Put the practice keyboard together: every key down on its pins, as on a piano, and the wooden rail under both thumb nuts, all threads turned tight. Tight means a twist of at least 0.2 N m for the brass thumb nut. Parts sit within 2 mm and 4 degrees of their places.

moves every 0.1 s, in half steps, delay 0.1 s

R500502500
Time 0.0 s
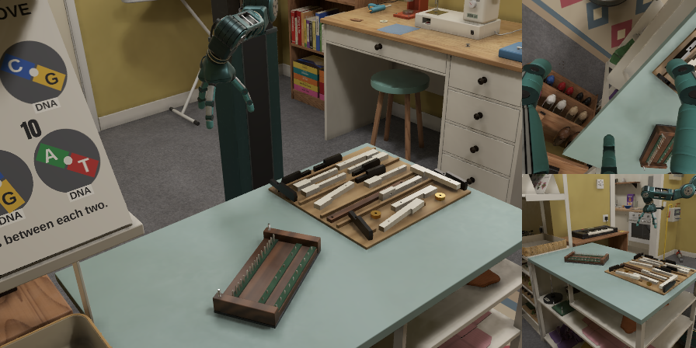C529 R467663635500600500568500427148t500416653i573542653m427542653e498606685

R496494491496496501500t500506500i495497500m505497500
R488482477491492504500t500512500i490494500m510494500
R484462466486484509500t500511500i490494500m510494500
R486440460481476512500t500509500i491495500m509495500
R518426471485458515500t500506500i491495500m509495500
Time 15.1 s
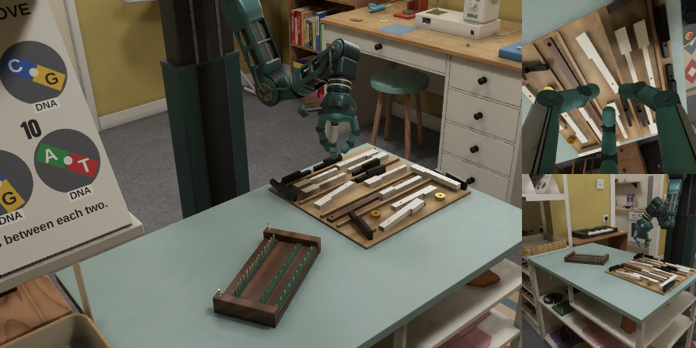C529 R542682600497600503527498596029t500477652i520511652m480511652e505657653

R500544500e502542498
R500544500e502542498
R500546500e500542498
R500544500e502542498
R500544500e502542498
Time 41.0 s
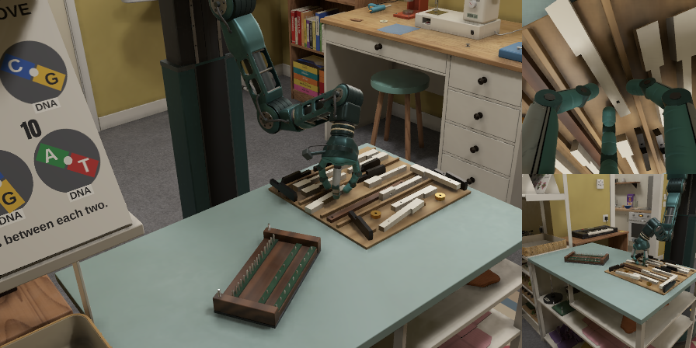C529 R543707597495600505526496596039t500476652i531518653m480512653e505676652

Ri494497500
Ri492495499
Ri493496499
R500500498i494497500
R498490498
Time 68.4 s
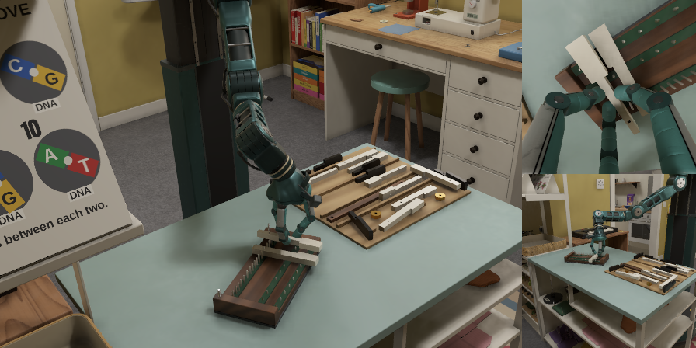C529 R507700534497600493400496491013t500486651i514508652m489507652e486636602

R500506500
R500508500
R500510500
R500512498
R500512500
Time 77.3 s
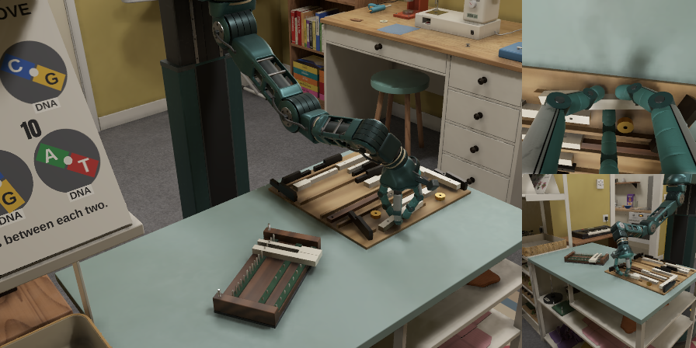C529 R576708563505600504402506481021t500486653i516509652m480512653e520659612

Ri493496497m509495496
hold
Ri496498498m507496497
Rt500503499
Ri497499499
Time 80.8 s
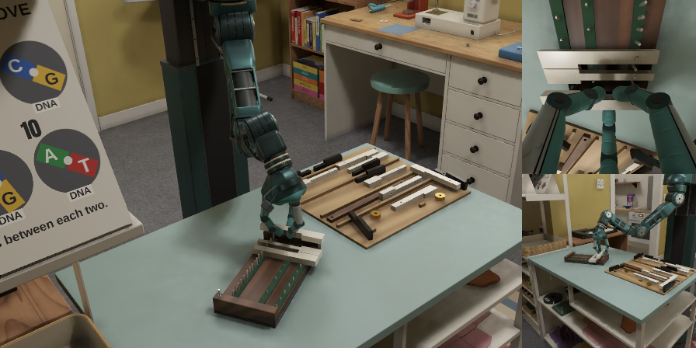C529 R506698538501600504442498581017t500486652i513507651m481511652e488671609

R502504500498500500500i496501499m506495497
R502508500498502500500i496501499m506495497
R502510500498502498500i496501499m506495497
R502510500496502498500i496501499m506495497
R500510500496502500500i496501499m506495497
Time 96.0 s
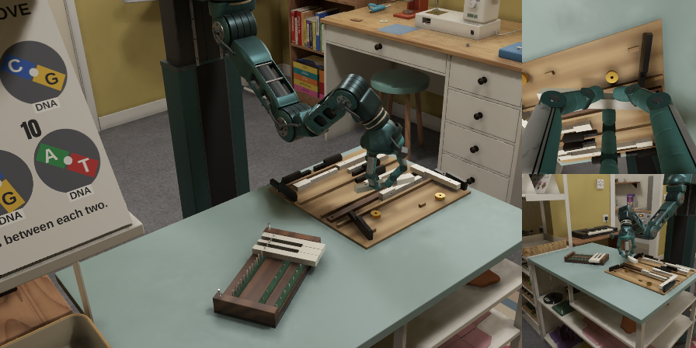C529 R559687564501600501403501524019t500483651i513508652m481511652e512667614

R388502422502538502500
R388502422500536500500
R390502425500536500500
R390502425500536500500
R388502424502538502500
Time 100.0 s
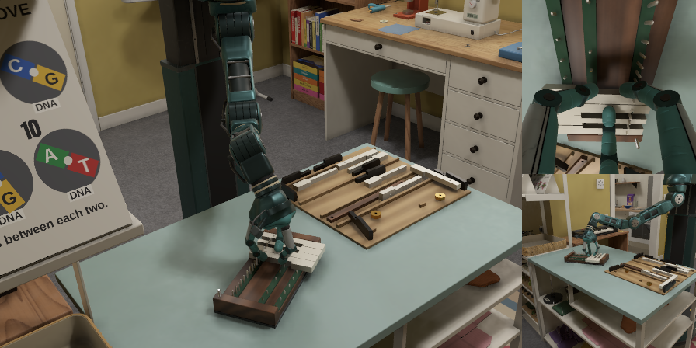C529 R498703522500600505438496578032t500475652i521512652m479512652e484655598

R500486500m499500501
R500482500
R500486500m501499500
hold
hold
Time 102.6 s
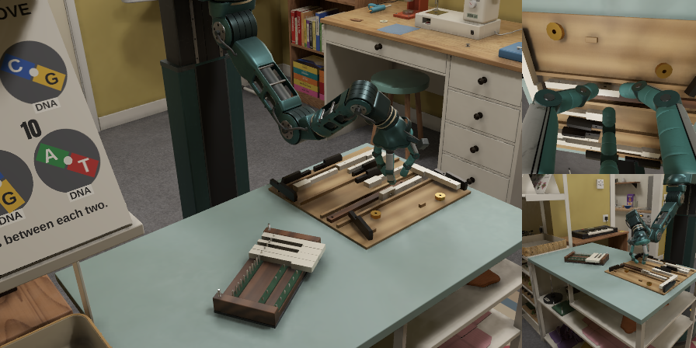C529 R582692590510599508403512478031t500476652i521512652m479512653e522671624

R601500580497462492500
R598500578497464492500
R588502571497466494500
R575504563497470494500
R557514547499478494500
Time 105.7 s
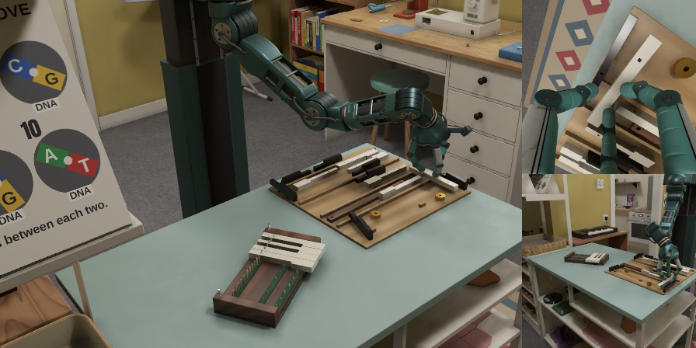C529 R608702611514599509420517442034t500476652i522513653m477514653e535667633

R500482500i499500499
R500494500
Ri499500500
hold
R502502500
R507510505500504500500
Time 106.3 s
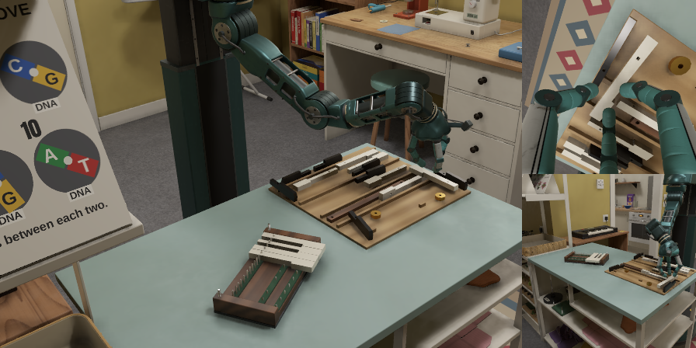C529 R608699611514599509420517442033t500476652i521512653m478513653e536666633

R513518508498508500500
R511522507
R506520503
R500516500
R498514500
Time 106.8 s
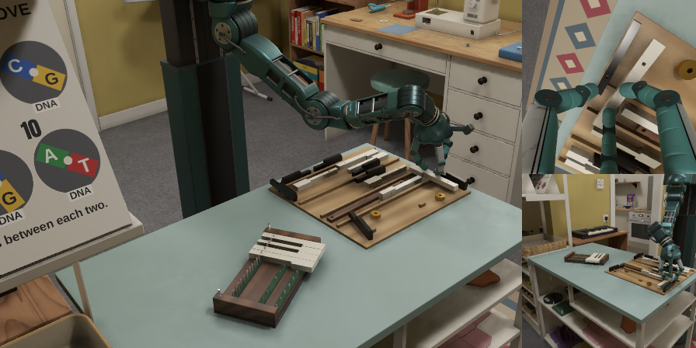C529 R610703612514599508419516444032t500476652i521512653m478513653e536667635

R496508498
R493508495
R491508493
R491508493m500500501
R489508493i501501500
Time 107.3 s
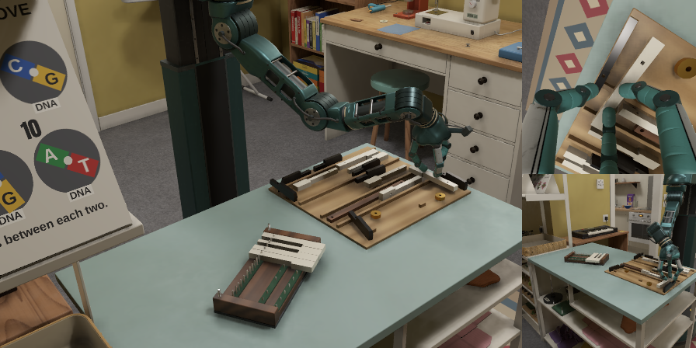C529 R609703611515599508419517444030t500476652i520512652m480512652e535668634

R489508495m499501501
hold
R498506498m497502501
R498500498i502501501m496502502
R498492498m496503502
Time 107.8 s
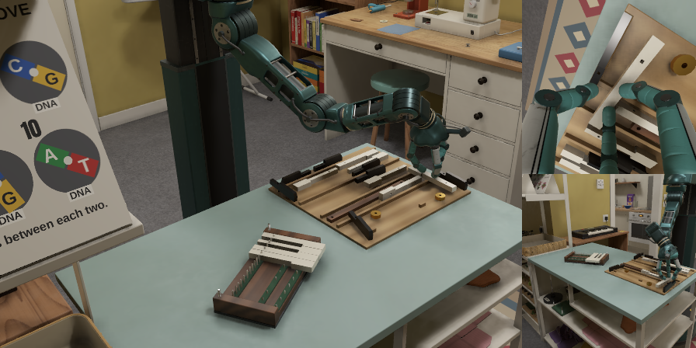C529 R608703611514599508419516444030t500476652i521512652m481511652e534669634

R500482498
R500474500i499500500m499501500
R500482500m501500499
R500494500
hold
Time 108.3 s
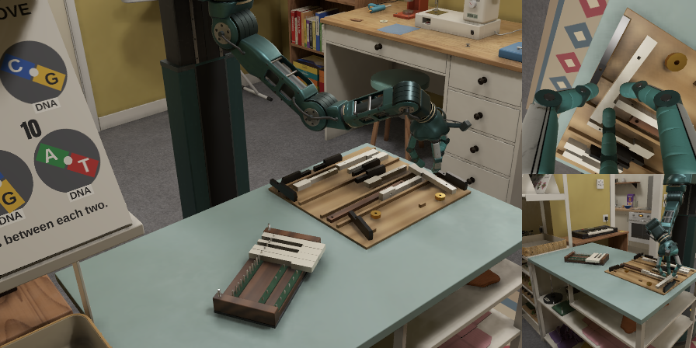C529 R608699611514599508419516444032t500476652i521512653m478513653e535667633

hold
R501502494499502506500
R501502488498502514500
R502502482498500520500
R502502480496500520500
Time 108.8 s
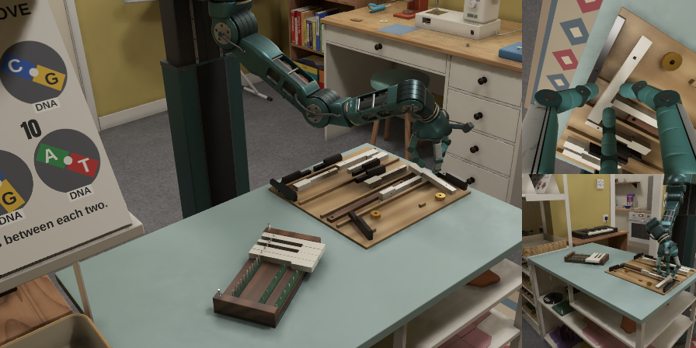C529 R607699608506600507417509445032t500476652i521512653m479512652e538662632

R502502484496500518500
R501502488496500514500
hold
hold
hold
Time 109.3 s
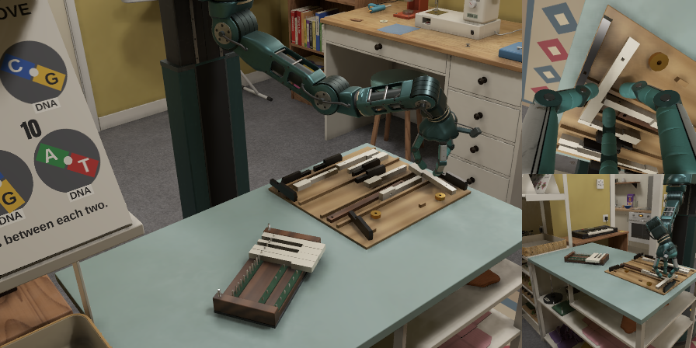C529 R607699606496600505417500445032t500476652i521512653m479512652e542655631

R500502498504502498500
R500502496510502499500
R501504494510504499500
R500504496508502499500
R500504498504502498500
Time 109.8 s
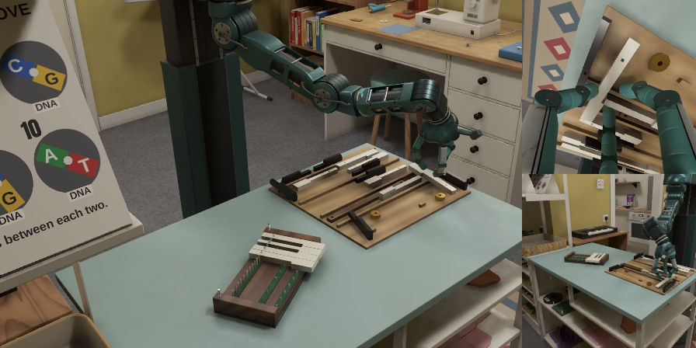C529 R607700605497599511416504446032t500476652i521512653m479512652e542652628

hold
hold
R500518500
R500532500
R500534502502498500500
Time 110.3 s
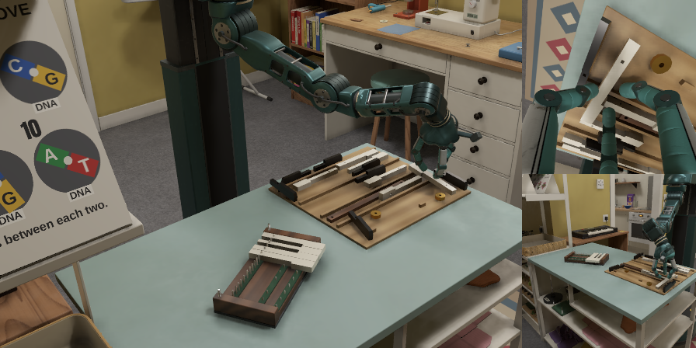C529 R608703605498599512415504447032t500476652i521512653m479512652e541653628

R502524500
R500518500
R500514500
R500510500
R500508498
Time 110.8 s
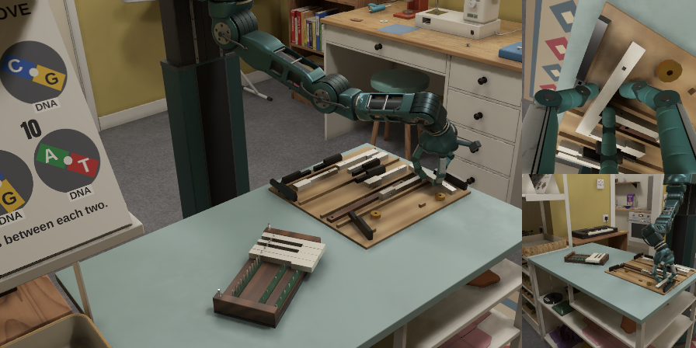C529 R608707605498599513416505446032t500476652i521512653m479512652e541653628

hold
hold
hold
Rt500505500i495497500m504498500
hold
Rt500505500m504498500
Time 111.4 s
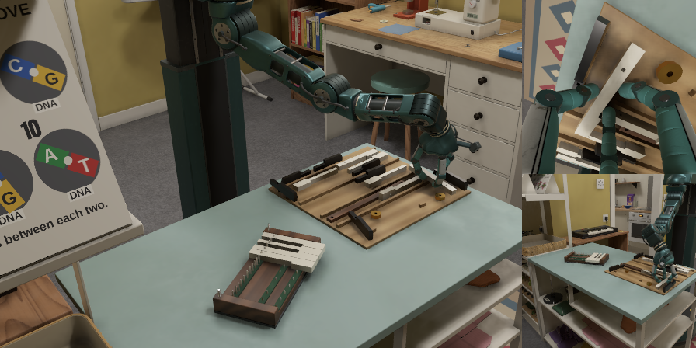C529 R608707605498599513416505446026t500479653i518511653m481511653e541653628

Rt500500499i495497500m504497500
Rt500499500i499500500m505497500
hold
Rm505497499
Rm506497499
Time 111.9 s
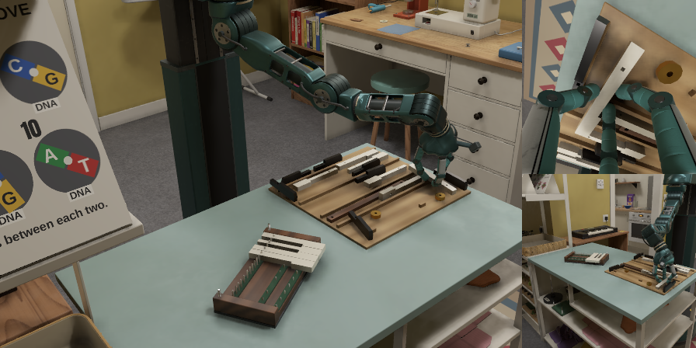C529 R608707605498599513416505446022t500477653i517510653m485509653e541653628

Rt500504498i495497498m504498498
Rt500507497i492496496m505497497
Ri493496497m503498497
Rt500506498i496497498m504497498
Ri498498499m503497498
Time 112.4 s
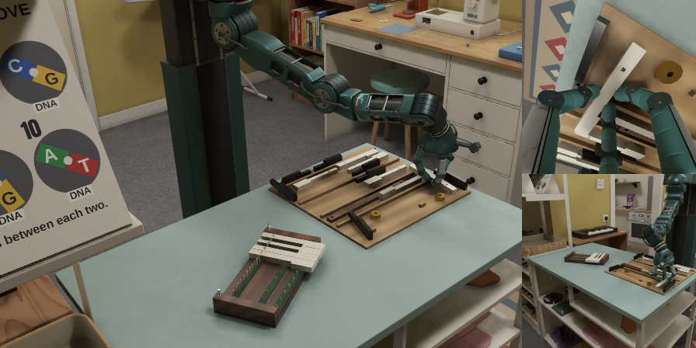C529 R608707605498599513416505446018t500478652i513508651m488507652e541653628

Rm503497498
Ri498498499m503497498
R500498500i498498499m503497499
R500494500i498498499m502497499
R500488500i498497499m502496499
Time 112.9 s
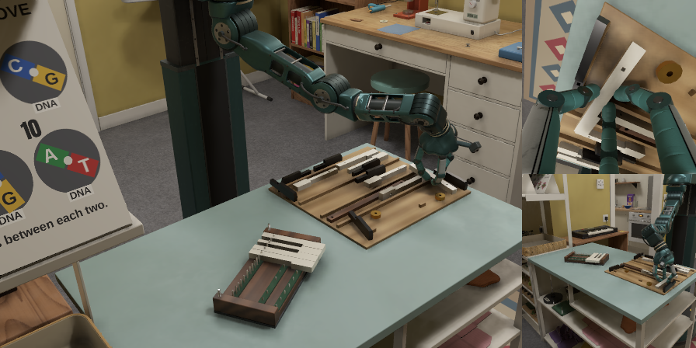C529 R608706605498599513416505446018t500478653i513508652m488507652e541653628

R500482500i498497499m503496498
R502472500i498497499m502496498
R500462500i498497499m502496498
R495448495500496500500i498497499m502496498
R484434486500486498500i499497499m502496499
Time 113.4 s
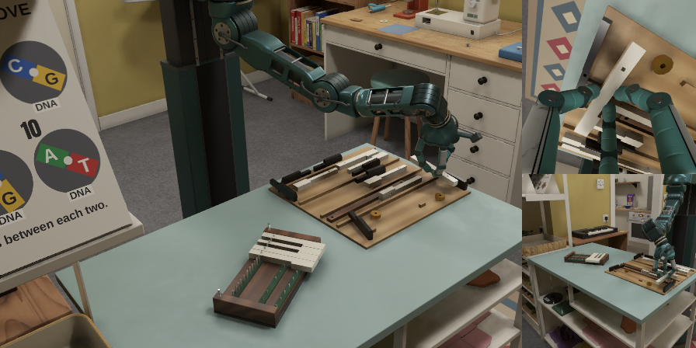C529 R607698605498599512416505446018t500478653i514508652m488507652e542651628

R466428468498466496500i499497499m502496499
R440432445497442494500i499497499m502496499
R433448422491432489500i499497499m502495498
R449466403484436482500i499497499m502496498
R466484391477444477500i499497499m502496498
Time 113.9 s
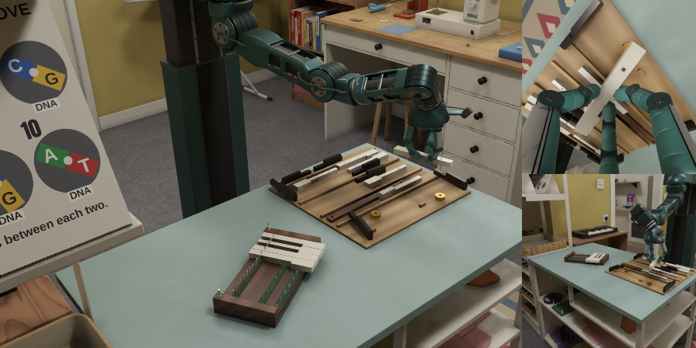C529 R595683589503600505449506414018t500478653i514508652m488507652e538637617

R472498382465446476500i499496499m502496498
R468504375450442476500i499496499m502496498
R462508379444438483500i499496499m502496499
R457508386444436493500i499496499m502496499
R450506397447432506500i499496499m502496499
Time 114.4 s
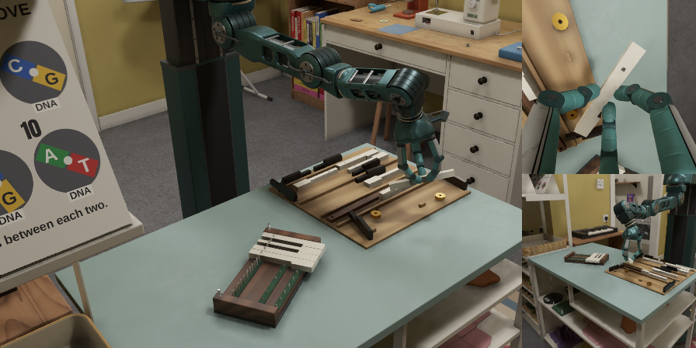C529 R587683558524593473497473404018t500478653i514508652m487507652e532628608

R444502411452430517500i499496499m502496498
R438500424457428525500i499496499m502496498
R433500434464428530500i499496499m502496498
R424502447473426537500i499496499m502496498
R417500456481428542500i499496499m502496498
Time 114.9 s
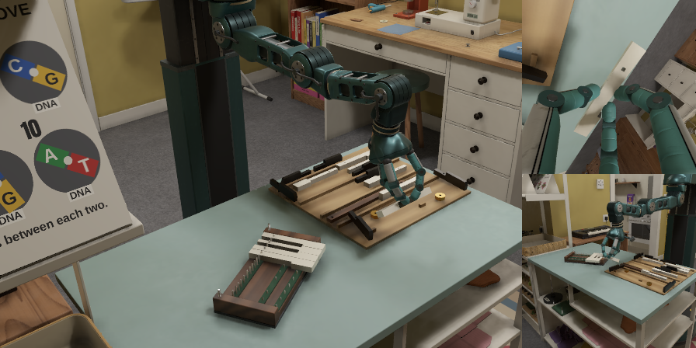C529 R570683538529587460560451436018t500478653i514508652m488507652e527626605

R407498467490430547500i499496499m502496499
R398498474500430550500i499496499m502496499
R387496485512432552500i499496499m502496499
R378496496522434551500i499496499m502496498
R368496509535440544500i499496499m502496498
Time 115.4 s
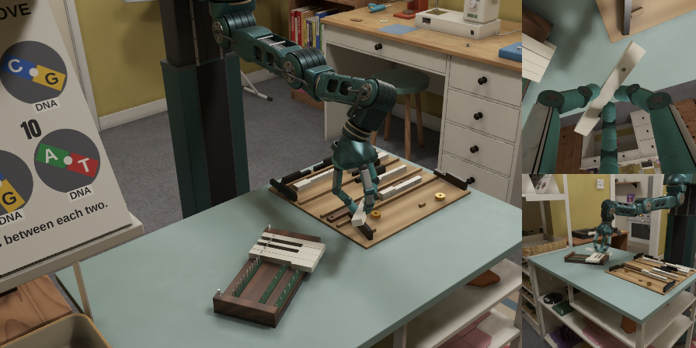C529 R543682533510597478598486487018t500478653i514508652m488507652e521626601

R370498507540442537500i499496499m502496498
R386498473525432525500i499496499m502496499
R405502438509422511500i499496499m502496499
R410504423499418506500i499496499m502496499
R415502422498418504500i499496499m502496498
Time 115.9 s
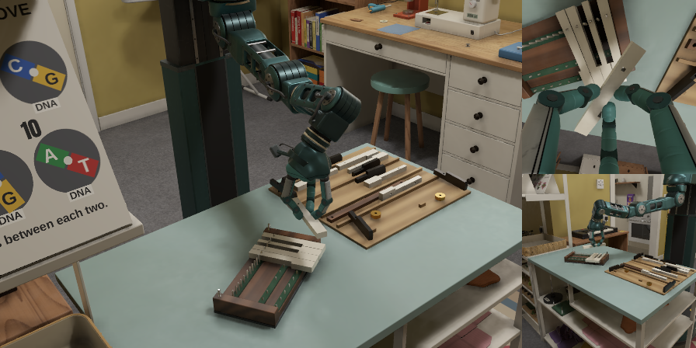C529 R514681525497600497589504546018t500478653i514508652m487507652e508633596

R422502430496424504500i499496499m502496498
R433502440496434504500i499496499m502496498
R444504449496444504500i499496499m502496498
R455502456496454502500i499496499m502496498
R468502468498466502500i499496499m502496499
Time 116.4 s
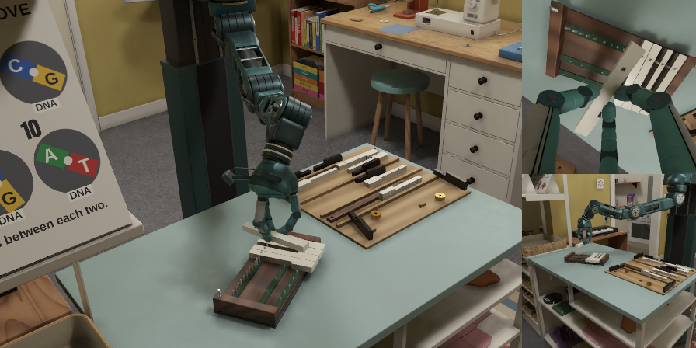C529 R497681510496600494551507586018t500478653i514508652m488507652e495636593

R477502477498476502500i499496499m502496499
R489502487498486500500i499496499m502496499
Ri499496499m502496498
Ri499496499m502496498
Ri499496499m502496498
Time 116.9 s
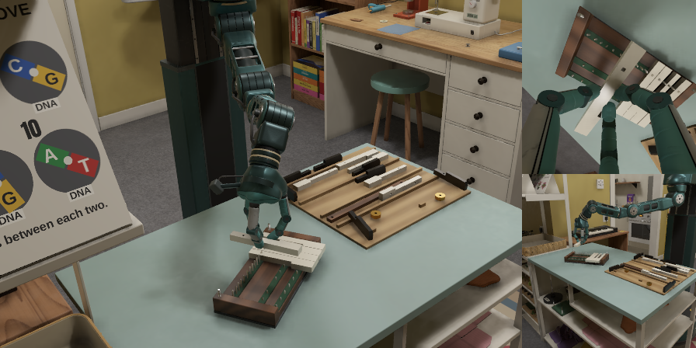C529 R494681507496600493541508591018t500478653i514508652m488507652e492635592

Ri499496499m502496498
Ri499496499m502496499
R500506500i499496499m502496499e500506500
R500520500i499496499m502496499e500520500
R500538500i499496499m502496498e500536500
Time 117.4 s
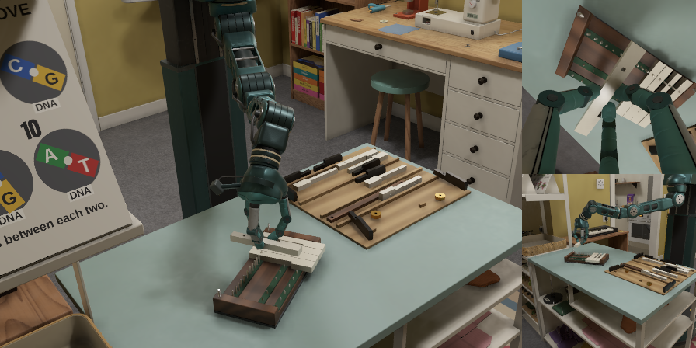C529 R494683507497600492541508591018t500478653i514508652m488507652e492637592

R500550500i499496499m502496498e500546500
R500558500i499496499m502496498e500550500
R500558500i499496499m502496498e500550500
R500552500i499496499m502496498e500548500
R500538500i499496499m502496499e500542500
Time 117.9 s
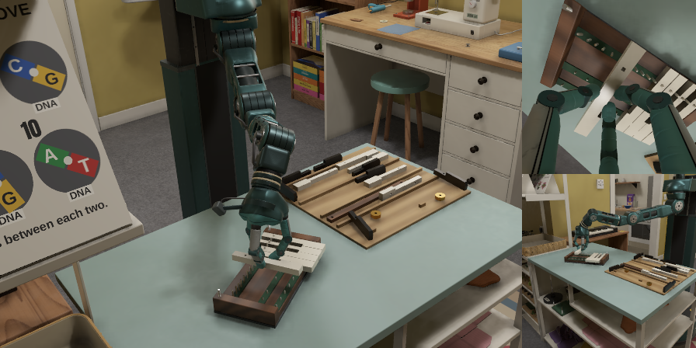C529 R494697507497600492541508591018t500478653i514508652m488507652e492650592

R502520500i499496499m502496499
Ri499496499m502496499
Ri499496499m502496498
Ri499496499m502496498
Ri499496499m502496498
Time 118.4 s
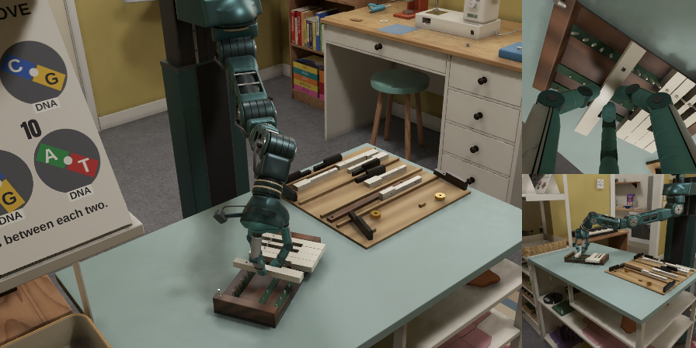C529 R494699507497600492541508591018t500478653i514508652m488507652e493652592

Ri499496499m502496498
R500504500500500498500i499496499m502496499
R500508502500498496500i499496499m502496499
R498510502500498496500i499496499m502496499
R498510502i499496499m502496498
R500508500i499496499m502496498
